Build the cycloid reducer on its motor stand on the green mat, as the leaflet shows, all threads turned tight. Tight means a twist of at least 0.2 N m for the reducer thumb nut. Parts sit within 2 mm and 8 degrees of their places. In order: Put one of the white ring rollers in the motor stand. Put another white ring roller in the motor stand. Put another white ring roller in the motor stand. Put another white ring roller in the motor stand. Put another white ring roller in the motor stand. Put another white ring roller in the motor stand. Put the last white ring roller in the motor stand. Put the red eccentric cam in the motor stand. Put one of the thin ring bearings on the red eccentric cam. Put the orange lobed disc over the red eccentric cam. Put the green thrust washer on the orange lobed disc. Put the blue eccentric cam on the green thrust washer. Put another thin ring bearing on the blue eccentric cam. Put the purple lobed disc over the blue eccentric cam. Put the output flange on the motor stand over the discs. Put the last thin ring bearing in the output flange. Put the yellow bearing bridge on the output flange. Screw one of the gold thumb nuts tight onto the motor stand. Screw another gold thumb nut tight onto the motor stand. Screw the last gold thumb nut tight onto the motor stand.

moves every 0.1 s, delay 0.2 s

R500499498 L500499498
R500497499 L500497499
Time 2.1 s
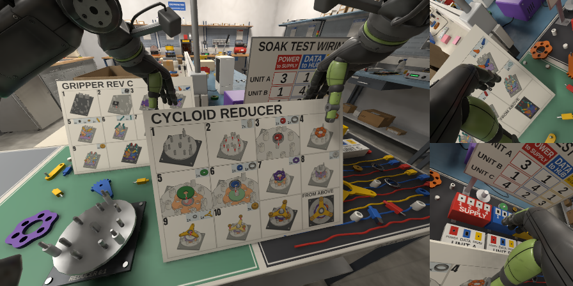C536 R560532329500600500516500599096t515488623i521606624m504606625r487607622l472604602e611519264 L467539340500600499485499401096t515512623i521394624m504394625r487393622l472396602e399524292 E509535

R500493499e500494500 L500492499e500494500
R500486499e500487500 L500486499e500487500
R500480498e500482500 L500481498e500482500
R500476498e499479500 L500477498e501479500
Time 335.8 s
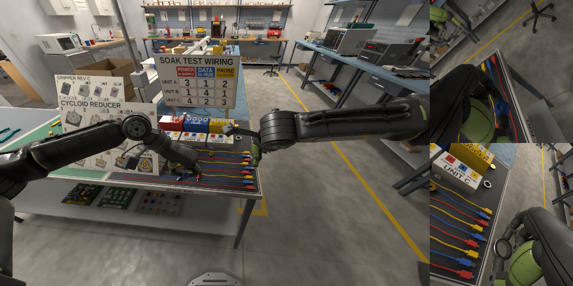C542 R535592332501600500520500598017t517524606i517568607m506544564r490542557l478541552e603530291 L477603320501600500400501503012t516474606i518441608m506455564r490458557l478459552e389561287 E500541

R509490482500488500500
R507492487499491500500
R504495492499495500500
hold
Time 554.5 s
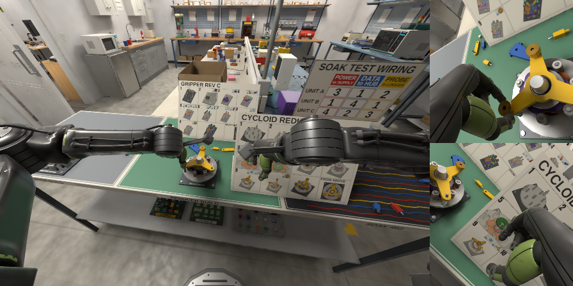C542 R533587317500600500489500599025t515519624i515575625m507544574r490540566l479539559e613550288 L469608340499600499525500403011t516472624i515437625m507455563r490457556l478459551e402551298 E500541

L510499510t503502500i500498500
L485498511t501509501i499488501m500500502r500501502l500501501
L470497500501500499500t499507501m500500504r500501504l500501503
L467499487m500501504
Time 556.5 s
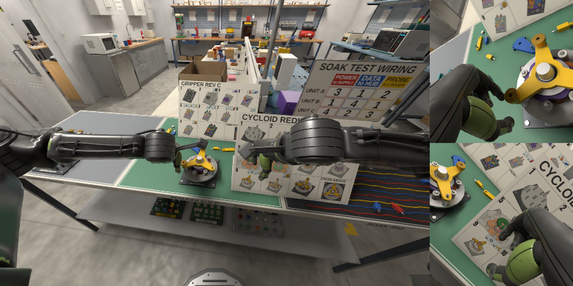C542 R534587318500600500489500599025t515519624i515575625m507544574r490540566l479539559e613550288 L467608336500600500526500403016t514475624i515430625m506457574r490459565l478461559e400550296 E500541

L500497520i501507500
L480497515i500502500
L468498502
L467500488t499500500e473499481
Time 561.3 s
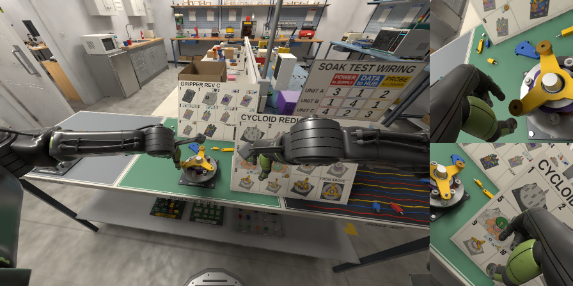C542 R533587317500600500489500599025t515519624i515575625m507544574r490540566l479539559e612550288 L464608339500600500526500403018t516477625i515431625m506457574r490460566l479461560e397550294 E500541

L526499509
L515499515i502510499
L496499509i501508499e497496498
L484499499i500502500e486497491
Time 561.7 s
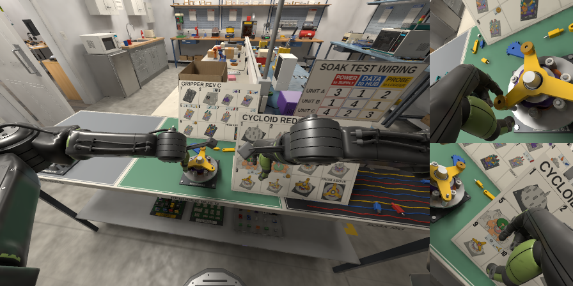C542 R533587317500600500489500599025t515519624i515575625m507544574r490540566l479539559e613550288 L473608338500600500526500403019t514475624i515425626m506457574r490460566l479461560e405551299 E500541

L486499496
hold
hold
hold
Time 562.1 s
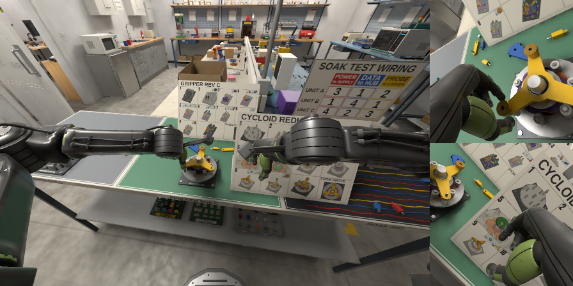C542 R533587317500600500489500599025t515519624i515575625m507544574r490540566l479539559e613550288 L469608340500600500525500403016t515475625i515432625m506457574r490460566l479461560e402550298 E500541

hold
hold
L513498502
L523498506
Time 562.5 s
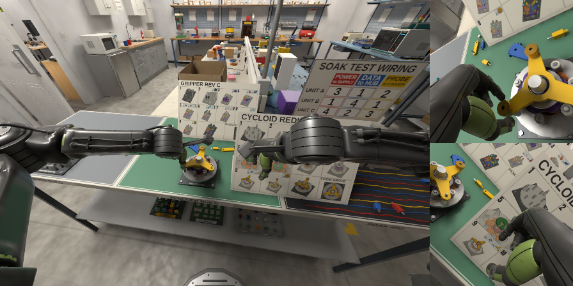C542 R533587317500600500489500599025t515519624i515575625m507544574r490540566l479539559e612550288 L469608340500600500525500403016t515475625i515431626m506457574r490460566l479461560e401550298 E500541

L508498511
L484498512
L470498501
L467499487e473499481
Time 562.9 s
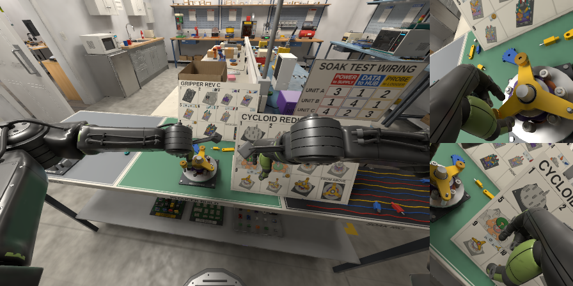C542 R533587317500600500489500599025t515519624i515575625m507544574r490540566l479539559e612550288 L474608343499600500525500403016t515475625i515431626m506457574r490460566l479461560e406550301 E500541

L477500478e479499485
L496500477t493492498e495499496
L519501484t499498500e515499511
L532499497
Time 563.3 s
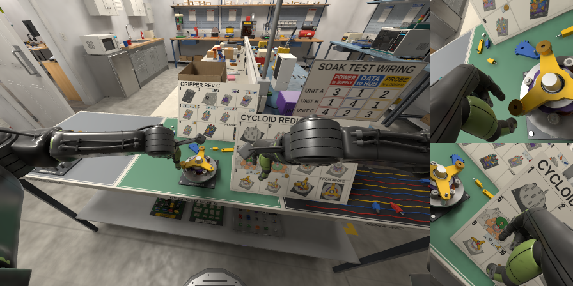C542 R533587317500600500489500599025t515519624i515575625m507544574r490540566l479539559e612550288 L464608339500600500526500403018t516477625i515431626m506457574r490460566l479461560e397551294 E500541

L531499511t501501500
L524499518i502509499
L500497519i501506499
L479497515i500501500
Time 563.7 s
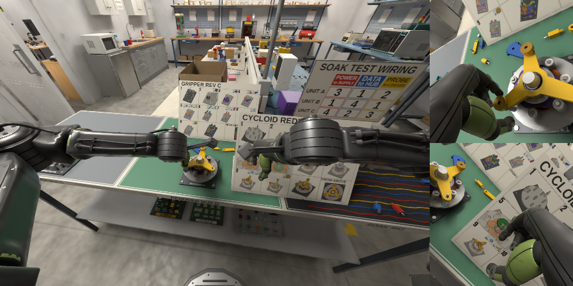C542 R533588317500600500489500599025t515519624i515575625m507544574r490540566l479539559e613550288 L474609338500600500526500403018t515475625i515427626m506457574r490460566l479461560e406550300 E500541

L468498502
L468499488e473498481
L478501479
L497500477t493492499
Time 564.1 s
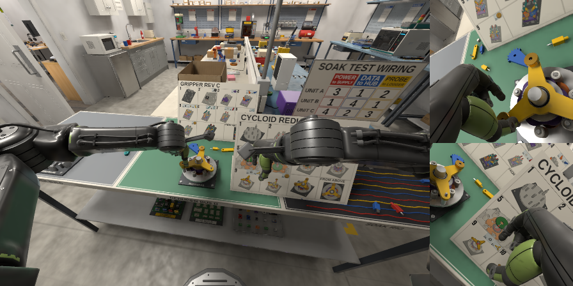C542 R533588317500600500489500599025t515519624i515575625m507544574r490540566l479539559e612550288 L469608344500600500525500403021t523480625i515431626m506457574r490460566l479461560e401551298 E500541

L519501484t499498500
L532500496
L531499510
L523499518i502510499e522498513
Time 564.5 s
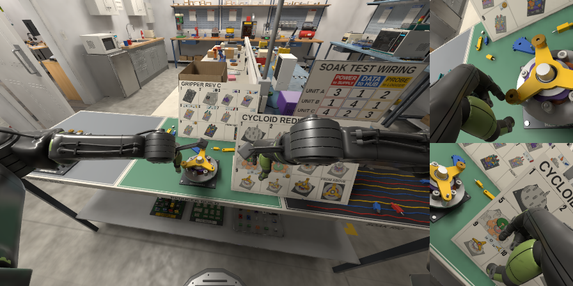C542 R534587318500600500489500599025t515519624i515575625m507544574r490540566l479539559e613550288 L468608336500600500526500403017t514475624i515430626m506457574r490460566l479461560e400551296 E500541

L500497520i501507499e502496501
L479497515i500502499
L468498501
L467498488i499499500
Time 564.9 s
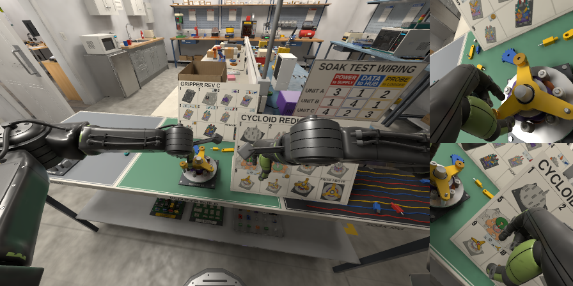C542 R533588317500600500489500599025t515519624i515575625m507544574r490540566l479539559e612550288 L474608343499600500525500403016t515475624i515431626m506457574r490460566l479461560e406550301 E500541

L478500480t492495499
L497501477t494492499
L519501484t499498499e515499511
L532500496e527497519
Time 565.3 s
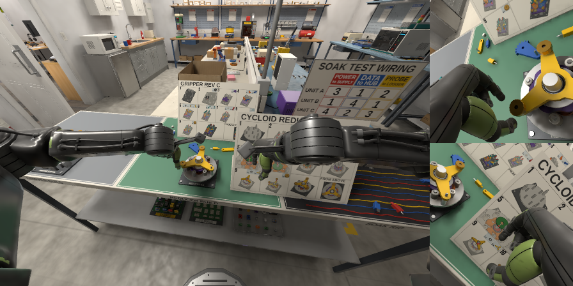C542 R533587317500600500489500599025t515519624i515575625m507544574r490540566l479539559e612550288 L464608340500600500526500403018t516477625i515431625m506457574r490460566l479461560e397551294 E500541

L531499511t501501500
L523499518i502509499
L501497520i501506499
L480497515i500502500
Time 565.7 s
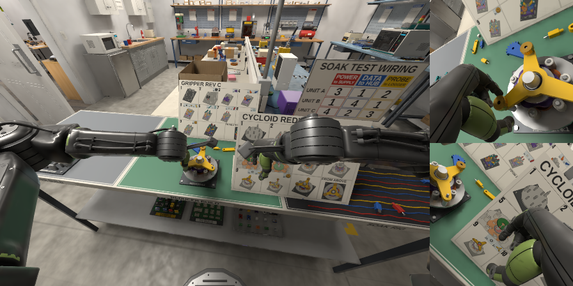C542 R533587317500600500489500599025t515519624i515575625m507544574r490540566l479539559e613550288 L474608338500600500526500403018t515475624i514426626m506457574r490460566l479461560e406550300 E500541

L467498503
L466499490e473500481
L478501478e481499486
L497501473t491490499e495498496
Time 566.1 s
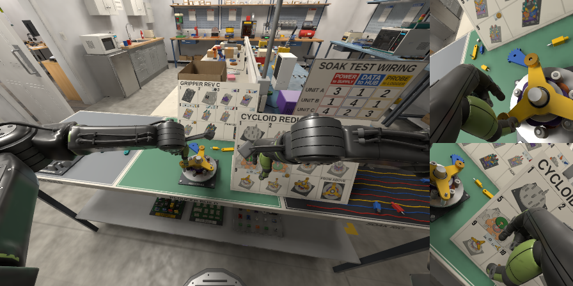C542 R533587317500600500489500599025t515519624i515575625m507544574r490540566l479539559e612550288 L469607344500600500525500403021t524480625i515431625m506457574r490460566l479461560e401550298 E500541

L520502479t498497500
L533499493t500499500
L531498511i501502500
L524498522i502513499
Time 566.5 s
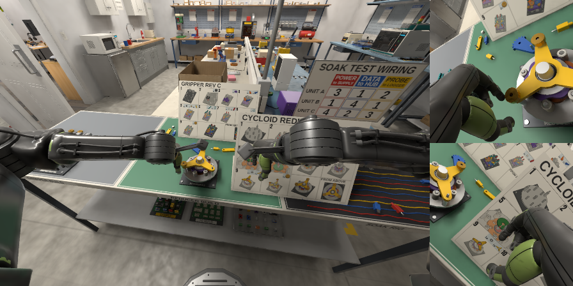C542 R534588318500600500489500599025t515519624i515575625m507544574r490540566l479539559e613550288 L468609335500600500526500403017t514475624i514429626m506457574r490460566l479461560e400551296 E500541

L500498525i502509499
L479497520i500502499e485497491
L467498504
L467499487
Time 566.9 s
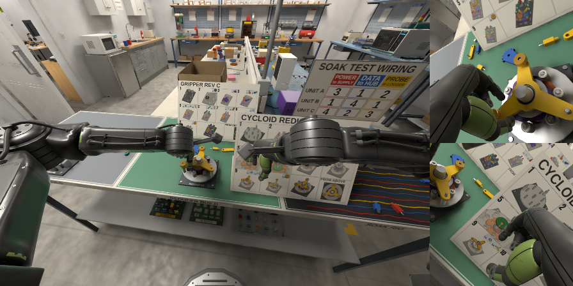C542 R533588317500600500489500599025t515519624i515575625m507544574r490540566l479539559e612550288 L474608343499600500525500403016t515475624i515432626m506457574r490460566l479461560e406551301 E500541

L478501474t491497500
L493502470t486492499
L518501479t495496499
L533500494t498499500e528497520
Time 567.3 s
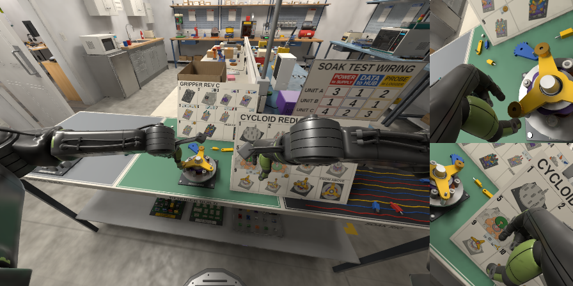C542 R533587317500600500489500599025t515519624i515575625m507544574r490540566l479539559e612550288 L464608340500600500526500403019t518478625i515432625m506457574r490460566l479461560e396551294 E500541

L532499512t500501500
L526498523t501501500
L502498525i502510499
L479497520i500502500
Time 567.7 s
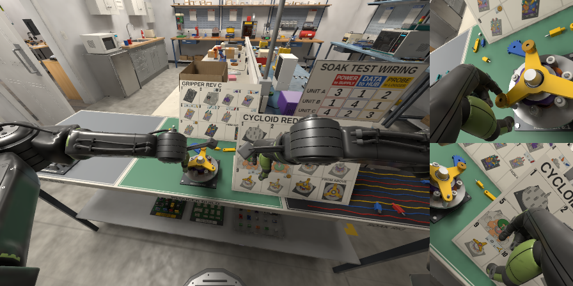C542 R534587317500600500489500599025t515519624i515575625m507544574r490540566l479539559e613550288 L474608337500600500526500403020t514475624i514424626m506457574r490460566l479461560e406550300 E500541

L467498503
L467499487
L478501475t492496500e479498485
L494505470t488493500e493498495
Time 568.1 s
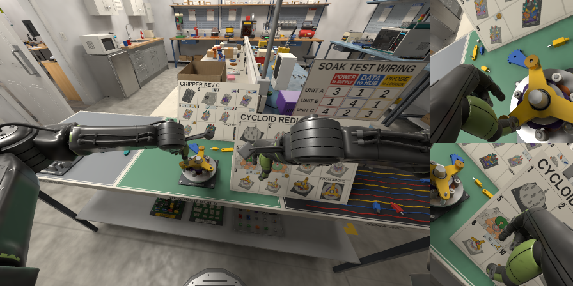C542 R533587317500600500489500599025t515519624i515575625m507544574r490540566l479539559e612550288 L469608345500600500525500403020t525479625i515432625m506457574r490460566l479461560e401551298 E500541

L518502479t495496499
L533500493t498499500
L532499511
L525498523i502512499
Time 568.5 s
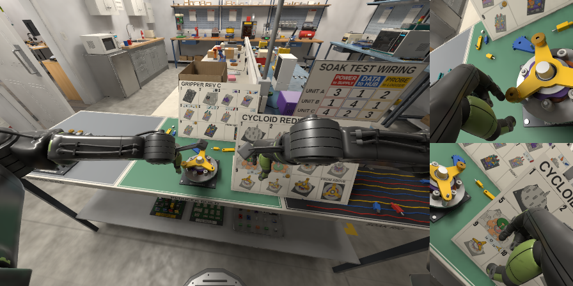C542 R534587318500600500489500599025t515519624i515575625m507544574r490540566l479539559e613550288 L467609335500600500526500403017t516475624i514430625m506457574r490460566l479461560e400551296 E500541

L501497525i502511499
L479496520i500502500e485498491
L467498504e475498484
L466499487e471499480
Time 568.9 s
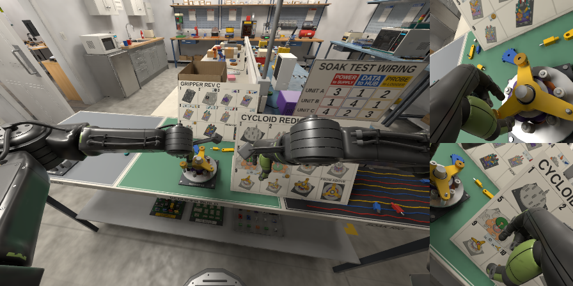C542 R533588317500600500489500599025t515519624i515575625m507544574r490540566l479539559e612550288 L474608343499600500526500403016t515475625i515432625m506457574r490460566l479461560e406551301 E500541

L478501475t491497499i500499500e479500485
L494502471t486491499e493501495
L519501479e515499511
L532500493t499499500
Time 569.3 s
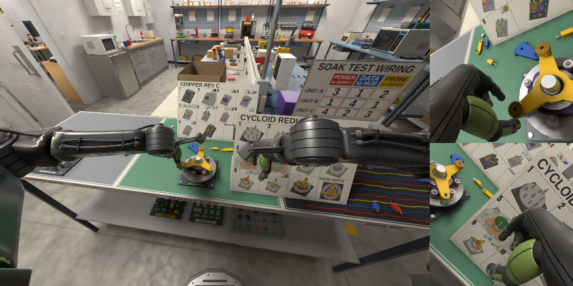C542 R533588317500600500489500599025t515519624i515575625m507544574r490540566l479539559e612550288 L463608340500600500526500403019t518478625i515432625m506457574r490460566l479461560e396551294 E500541

L527499510
L516498519i502512499
L497498511i501512499
L485499500i500503500
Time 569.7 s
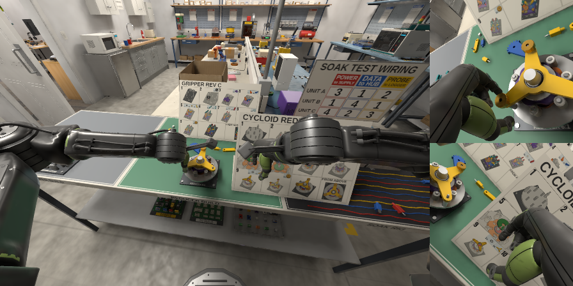C542 R534587317500600500489500599025t515519624i515575625m507544574r490540566l479539559e613550288 L473608337500600500526500403020t515475624i514423626m506457574r490460566l479461560e405550299 E500541

L486499496
Li500498500
hold
hold
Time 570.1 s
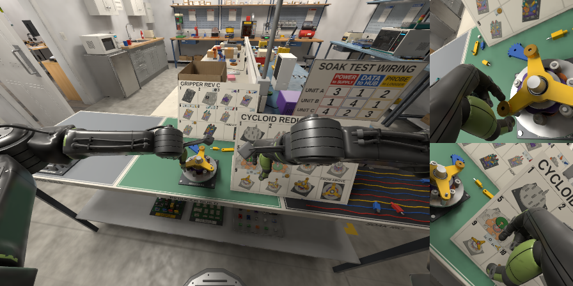C542 R533587317500600500489500599025t515519624i515575625m507544574r490540566l479539559e612550288 L469608340500600500525500403015t515475624i515432625m506457574r490460566l479461560e402551298 E500541

hold
L500499499
L507499501
L520499504
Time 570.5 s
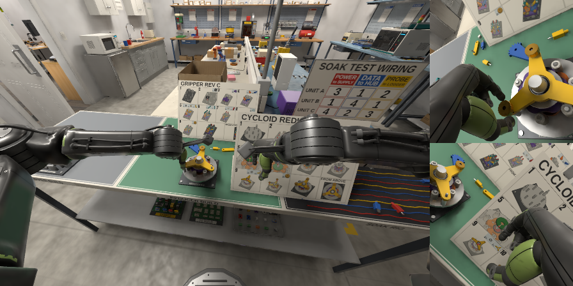C542 R533587317500600500489500599025t515519624i515575625m507544574r490540566l479539559e612550288 L469608340500600500525500403016t515475624i515431625m506457574r490460566l479461560e401551298 E500541

L516498510
L494498517e499496499
L475498511
L466498494
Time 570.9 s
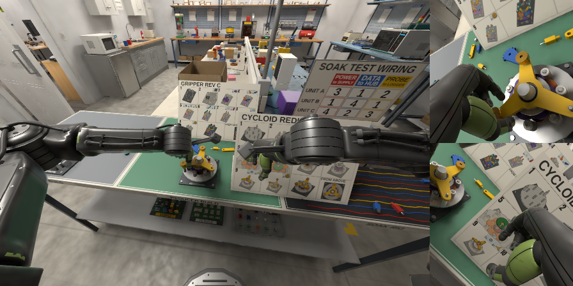C542 R533587317500600500489500599025t515519624i515575625m507544574r490540566l479539559e612550288 L475608342500600500525500403016t515475624i515431625m506457574r490460566l479461560e407551301 E500541

L471500479t494498499
L484502468t487499500
L503506471t485501501
L525503485t492501500
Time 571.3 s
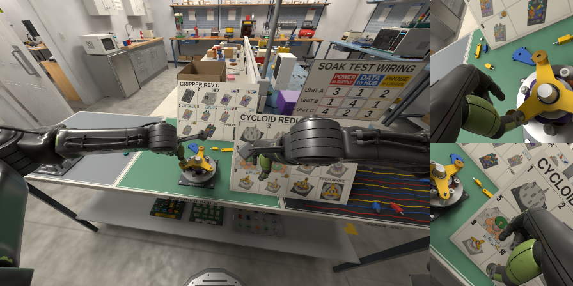C542 R533588317500600500489500599025t515519624i515575625m507544574r490540566l479539559e611550288 L465607342501600501526501403016t531475624i515431625m506457574r490460566l479461560e397550295 E500541

L533500503t497500500e532497521
L531498519
L516497524t501500500i502513499
L490496523
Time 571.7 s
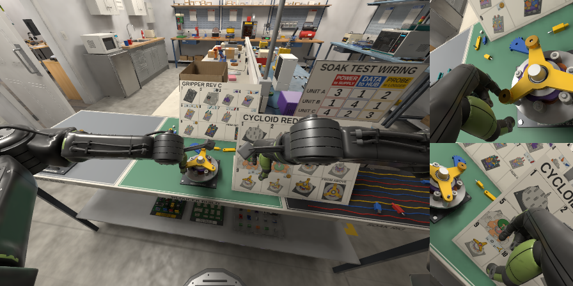C542 R534587318500600500489500599025t515519624i515575625m507544574r490540566l479539559e614550288 L472609336500600500527500404022t514475624i513420626m506457574r490460566l479461560e405551299 E500541

L472497512i500501500
L464499495
L471501480e475499482
L485504469t489499500e488497490
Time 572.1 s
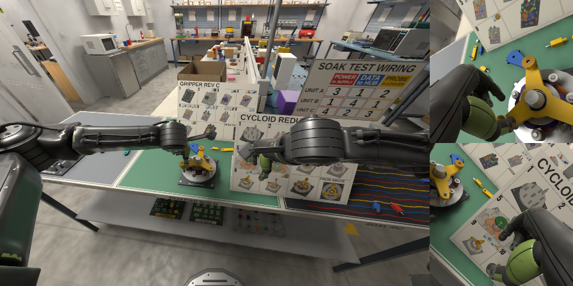C542 R533587317500600500489500599025t515519624i515575625m507544574r490540566l479539559e612550288 L470608345500600500525500403017t520477625i515432625m506457574r490460566l479461560e402551299 E500541

L506507472t487499500e506502504
L527502486t495500500e523501517
L533500502t497500500
L530498518
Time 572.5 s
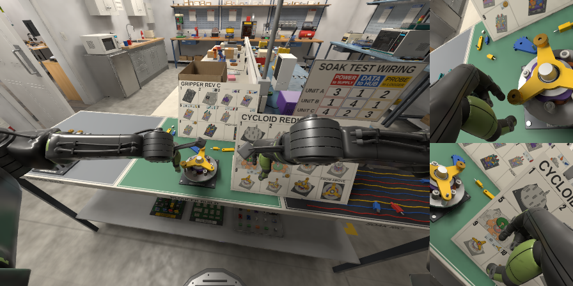C542 R533587318500600500489500599025t515519624i515575625m507544574r490540566l479539559e613550288 L466608336500600500526500403016t517475624i515431625m506457574r490460566l479461560e398551295 E500541

L514497524t501500500i502514499
L489497524i501505499
L472498512i500501500
L465499495
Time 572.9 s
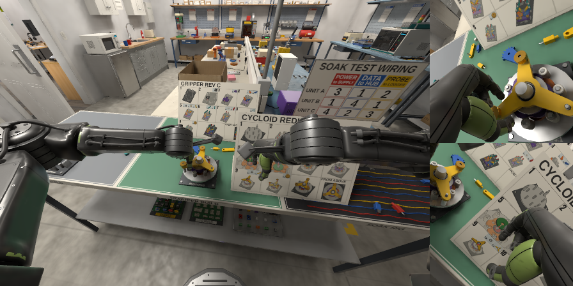C542 R533587317500600500489500599025t515519624i515575625m507544574r490540566l479539559e612550288 L475608342499600500526500403017t514475624i515431626m506457574r490460566l479461560e407551301 E500541

L471500480e475498482
L485503469t488499501e485497489
L504506471t486500501
L526503485t493500500
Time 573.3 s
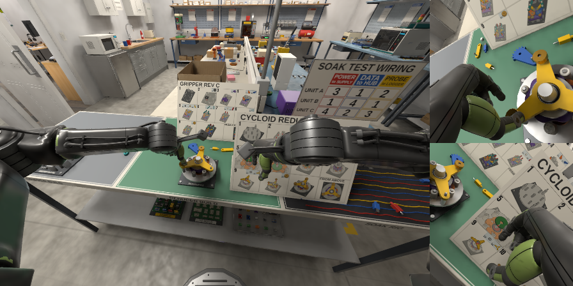C542 R533587317500600500489500599025t515519624i515575625m507544574r490540566l479539559e611550288 L465607342501600501526501403017t529476624i515431626m506457574r490460566l479461560e397551295 E500541

L531500502t497500500
L524498517
L508498516t501500500i502513499
L490498505
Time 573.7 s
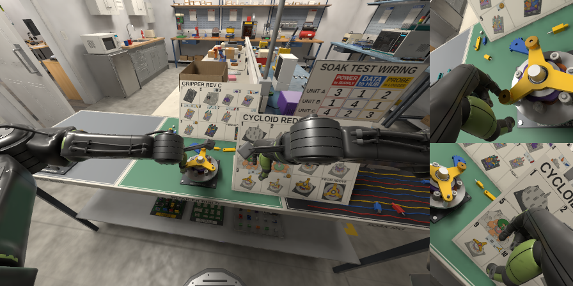C542 R534587318500600500489500599025t515519624i515575625m507544574r490540566l479539559e614550288 L472608336500600500527500404022t514475624i513421626m506457574r490460566l479461560e404551299 E500541

L484499497i500501500
L489499496
hold
hold
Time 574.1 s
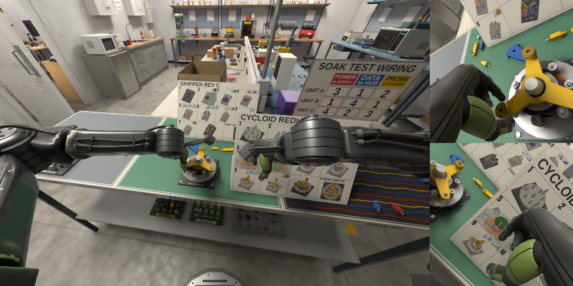C542 R533587317500600500489500599025t515519624i515575625m507544574r490540566l479539559e612550288 L470608340500600500525500403016t515475624i515433626m506457574r490460566l479461560e401551298 E500541

hold
hold
L500500499t500495500i500506500
hold
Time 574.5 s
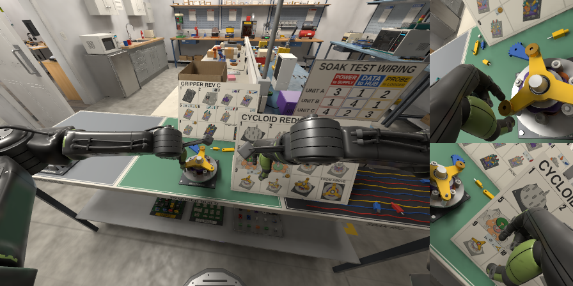C542 R533587317500600500489500599025t515519624i515575625m507544574r490540566l479539559e612550288 L469608340500600500525500403016t515475624i515432626m506457574r490460566l479461560e401551298 E500541

L499500500t500495500i500506500
Lt500499500
L500500499t502483495i503517494m500500499r500500499l500500498
L500500499500502500500t504468487i506531486m500500497r500500497
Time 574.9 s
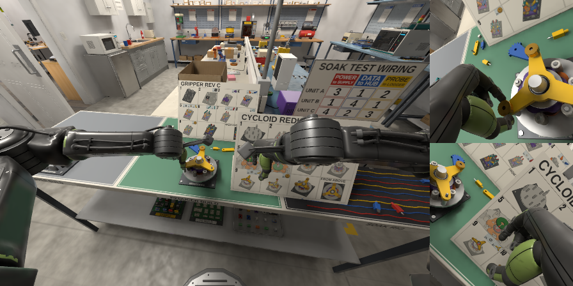C542 R533587317500600500489500599025t515519624i515575625m507544574r490540566l479539559e613550288 L469609340500600500525500403012t515472625i515435626m506457574r490460566l479461560e401552298 E500541

L500500499500513500500t506459480i508539478l501500497e490498493
L500499499500522500500m500500497r500500497
L499498499500516500500t505460480i508539479m500500497r500500497l501500497
L500499500m500500497
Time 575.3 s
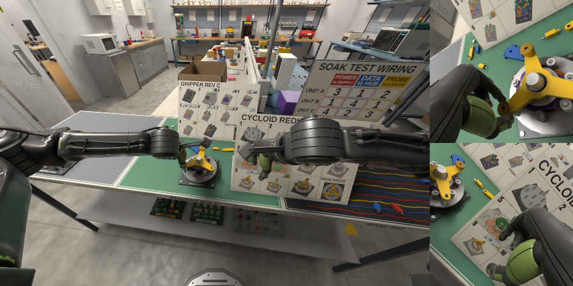C542 R533587317500600500489500599025t515519624i515575625m507544574r490540566l479539559e612550288 L469609340500600500513500401009t516470624i515437625m506456571r490460563l479461557e400551296 E500541

L501499500t501461480i508539478m500500497r500500497l500500498
Lm500500497r500500497l500500498
hold
L500499500t500461480m500500497r500499497l500499498
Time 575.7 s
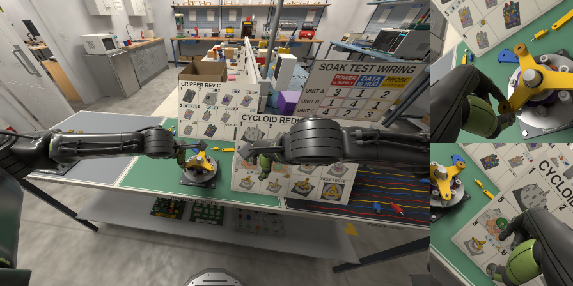C542 R533588318500600500489500599025t515519624i515575625m507544574r490540566l479539559e613550288 L469609340499600500503500400008t518470624i515437625m506456568r490460560l479461555e397552294 E500541

L499499499500502500500
L499499499500509500500m500500497l500499498
L500499500500515500500
L500499500501511500500t499461481m500499498r499499499l500499499
hold
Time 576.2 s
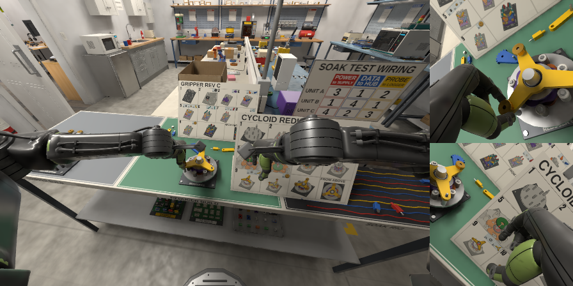C542 R533588318500600500489500599025t515519624i515575625m507544574r490540566l479539559e612550288 L469609340499600499497499400008t519470624i515437625m506456565r491459557l479460552e395552293 E500541

L500499500500501500500
Lt498461481r500498499
hold
L500499499500502500500
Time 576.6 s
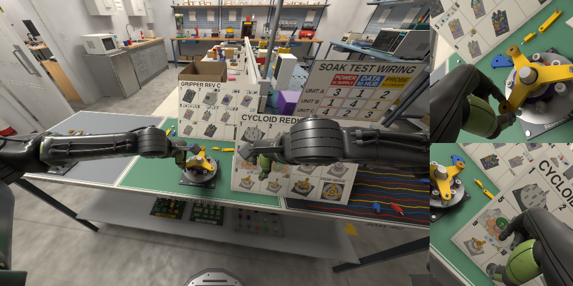C542 R533588318500600500489500599025t515519624i515575625m507544574r490540566l479539559e613550288 L469609340499600500488500401009t519470624i515437625m506455563r490458556l478459551e393552292 E500541

L500499500500509500500
L500499500500515500500t497461481i508540478e491498492
L500499500500511500500
hold
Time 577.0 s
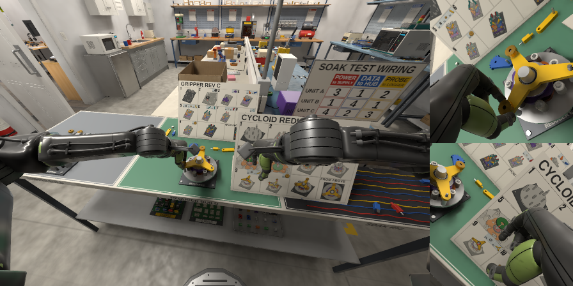C542 R533588318500600500489500599025t515519624i515575625m507544574r490540566l479539559e612550288 L469609340499600500482500402009t519470624i515437625m506455563r490457556l478459551e392552291 E500541

hold
L499499500t496461480i508540477
L499499499500502500500
L499499500500507500500
L499499500500510500500
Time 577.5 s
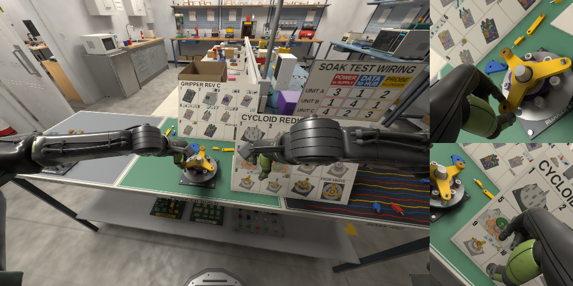C542 R533587318500600500489500599025t515519624i515575625m507544574r490540566l479539559e613550288 L469609340499600500473499404009t519470624i515437625m506455563r490457556l478459551e391551289 E500541

L499499500500507499500
Lt495461480
L500499500500501500500
hold
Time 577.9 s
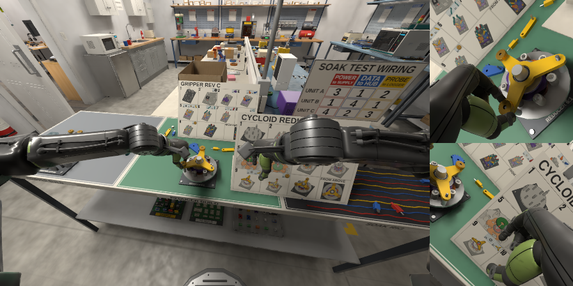C542 R533587318500600500489500599025t515519624i515575625m507544574r490540566l479539559e612550288 L469609340500600500463500407009t519470624i515437625m506455563r490457556l478459551e390552288 E500541

L499499500500502500500
L499499500500507500500t494461481
L500499500500511500500
L500499500500508500500
